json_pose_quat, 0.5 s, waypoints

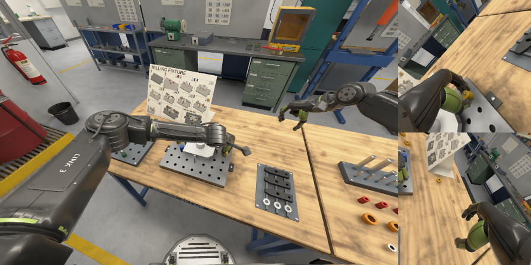R 540 -402 166, 0 0 -100, 91 42 0, 52, tips 15 13 124, 23 80 125, 6 81 126, -10 40 66, -21 39 60. L 473 -132 53, 0 1 -100, -82 57 0, 14, tips 15 -31 124, 24 -60 125, 6 -60 125, -10 -43 56, -22 -42 51. Base. Head -1 46. Camera 104 -5 570, 69 -1 -72, -2 -100 0
{"right": {"position": [0.540, -0.402, 0.166], "rotation": [0.001, 0.539, 0.842, 0.001], "gripper": 0.052, "thumb": [0.015, 0.013, 0.124], "index": [0.023, 0.080, 0.125], "middle": [0.006, 0.081, 0.126], "ring": [-0.010, 0.040, 0.066], "little": [-0.021, 0.039, 0.060]}, "left": {"position": [0.473, -0.132, 0.053], "rotation": [0.001, -0.465, 0.885, 0.003], "gripper": 0.014, "thumb": [0.015, -0.031, 0.124], "index": [0.024, -0.060, 0.125], "middle": [0.006, -0.060, 0.125], "ring": [-0.010, -0.043, 0.056], "little": [-0.022, -0.042, 0.051]}, "base": [0.000, 0.000, 0.000], "head": [-0.018, 0.804]}

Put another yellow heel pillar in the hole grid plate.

{"right": {"rotation": [0.001, 0.544, 0.839, 0.000], "ring": [-0.010, 0.040, 0.065]}, "left": {"position": [0.473, -0.132, 0.052], "gripper": 0.031, "thumb": [0.015, -0.023, 0.124], "index": [0.024, -0.069, 0.125], "middle": [0.006, -0.069, 0.125], "ring": [-0.010, -0.041, 0.060], "little": [-0.022, -0.041, 0.055]}, "base": [0.000, 0.000, 0.001]}
